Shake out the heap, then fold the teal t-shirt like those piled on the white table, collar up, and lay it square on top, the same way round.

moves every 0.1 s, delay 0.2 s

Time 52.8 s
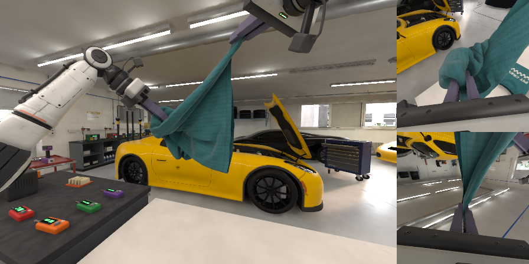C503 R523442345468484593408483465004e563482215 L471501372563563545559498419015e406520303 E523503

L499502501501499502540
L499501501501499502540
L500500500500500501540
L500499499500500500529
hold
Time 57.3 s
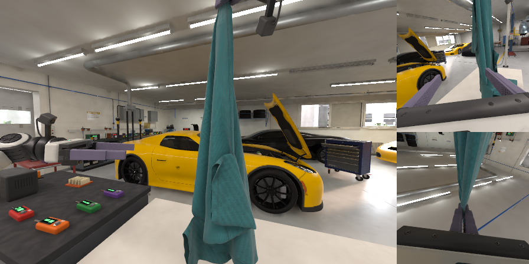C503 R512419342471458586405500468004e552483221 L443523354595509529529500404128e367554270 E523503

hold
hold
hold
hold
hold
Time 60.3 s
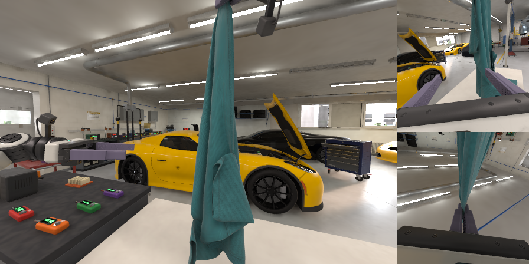C503 R512419342471458586405500468004e552483221 L443523354595509529529500404128e367554270 E523503

hold
hold
hold
hold
hold
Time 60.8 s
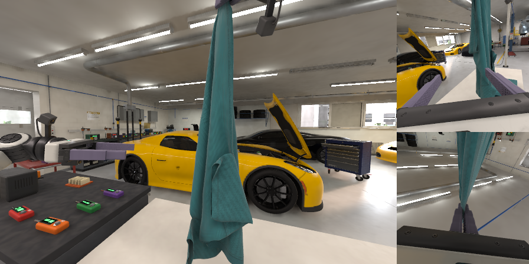C503 R512419342471458586405500468004e552483221 L443523354595509529529500404128e367554270 E523503

hold
hold
hold
hold
hold
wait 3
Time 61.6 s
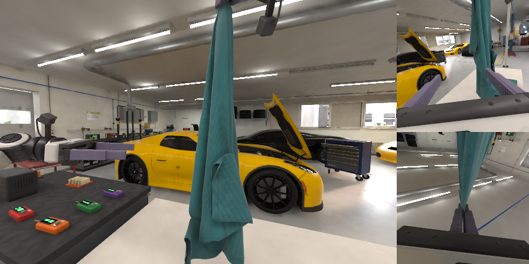C503 R512419342471458586405500468004e552483221 L443523354595509529529500404128e367554270 E523503

hold
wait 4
L504503497500501500497
L509507494500501499489
L515511490501501499500
L520514487501502499479
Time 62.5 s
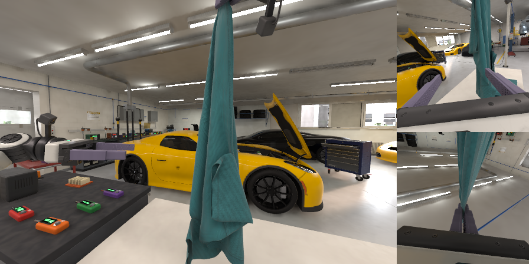C503 R512419342471458586405500468004e552483221 L444524353596509528528500404128e366555269 E523503

L525518483500503499500e497505490
Re501500500 L528520482500503498491e497506491
L528520481500503498500e499505492
L528519481501504499490e500506494
L528521481501504499500e500508497
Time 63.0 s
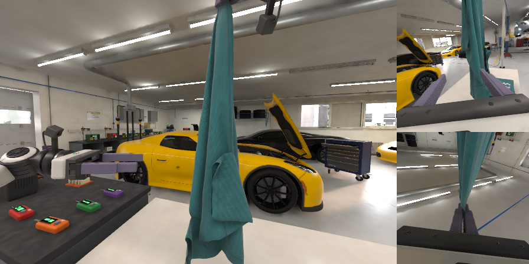C503 R512419342471458586405500468004e552482221 L457533345597506524524499403098e365557263 E523503

L528520481500503498490e501511498
L528520481500503499500e501511500
L528520481501503499491e501508501
L528520481501503499500e501509501
L527520482500504499492e502508505
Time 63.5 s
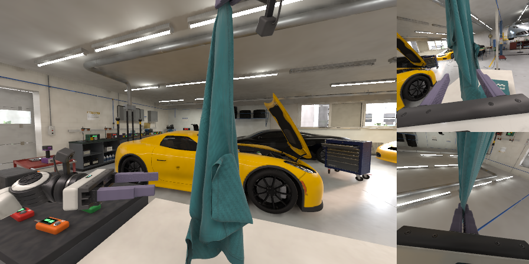C503 R512419342471458586405500468004e552483221 L472544334598503518518500402070e365562262 E523503

L525518483500504499500e502507506
L523517485500503499496e502506506
L517512488e502506504
L511508492500501499500
L505504496
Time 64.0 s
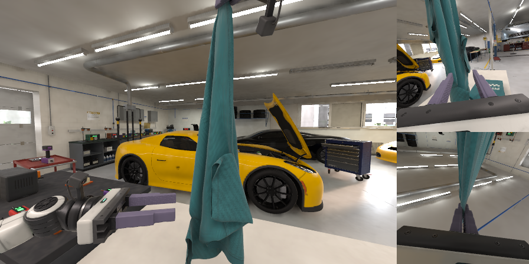C503 R512419342471458586405500468004e552483221 L486554325599500512512500401057e366566265 E523503

hold
L500501500
hold
hold
L500500501500500501500
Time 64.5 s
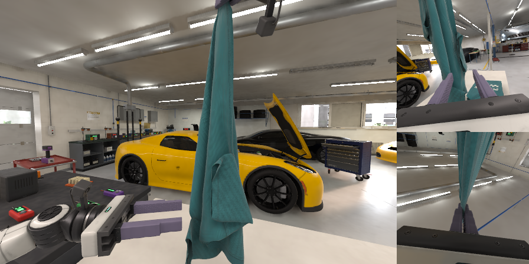C503 R512419342471458586405500468004e552483221 L488556324599499512512500401057e366566265 E523503

L499502503500499502500
L499505506499498502500
L498508509498496503500
L497510512498494504500
L496511515498493505500
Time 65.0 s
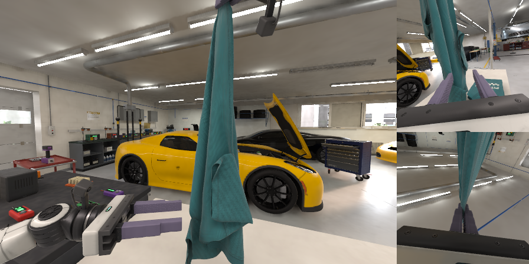C503 R512419342471458586405500468004e552483221 L487557326599502514514499401057e366565265 E523503

L495512519498492505500e500498501
L493512522498490505500
L491511524498489504500
L490509526498488503500e500498500
L488506527499487503500e500498500
